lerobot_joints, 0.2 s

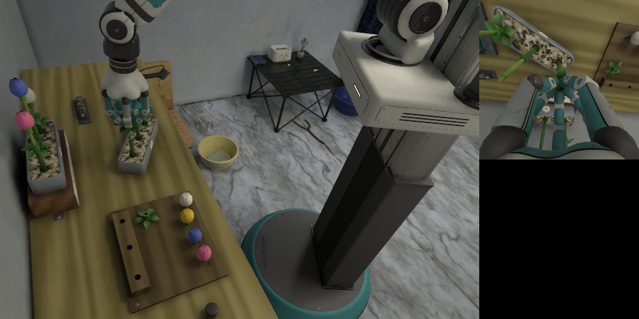R joints -7 55 79 1 44 -62, 699 77 175, 4 1 -100, 37 93 3, 10, tips 0 -14 146, 14 -5 147, 8 11 147, -7 10 146, -11 -4 147. Torso joints 860. Camera 480 760 718, -9 -72 -69, -99 1 12
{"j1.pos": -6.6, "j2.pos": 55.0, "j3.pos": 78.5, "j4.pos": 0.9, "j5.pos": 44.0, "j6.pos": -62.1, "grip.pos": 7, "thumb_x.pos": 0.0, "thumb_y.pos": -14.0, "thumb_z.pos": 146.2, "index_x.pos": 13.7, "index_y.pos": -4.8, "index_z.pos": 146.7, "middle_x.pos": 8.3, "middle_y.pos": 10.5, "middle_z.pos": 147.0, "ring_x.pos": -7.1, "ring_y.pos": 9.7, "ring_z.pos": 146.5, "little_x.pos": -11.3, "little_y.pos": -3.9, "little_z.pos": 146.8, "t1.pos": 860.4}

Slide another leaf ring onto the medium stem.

{"j1.pos": -6.6, "j2.pos": 57.6, "j3.pos": 77.8, "j4.pos": 0.9, "j5.pos": 42.1, "j6.pos": -62.1, "grip.pos": 7, "thumb_x.pos": 0.0, "thumb_y.pos": -14.6, "thumb_z.pos": 145.9, "index_x.pos": 14.4, "index_y.pos": -4.6, "index_z.pos": 146.5, "middle_x.pos": 8.2, "middle_y.pos": 11.4, "middle_z.pos": 147.0, "ring_x.pos": -7.1, "ring_y.pos": 10.7, "ring_z.pos": 146.5, "little_x.pos": -12.3, "little_y.pos": -3.9, "little_z.pos": 146.8, "t1.pos": 860.4}
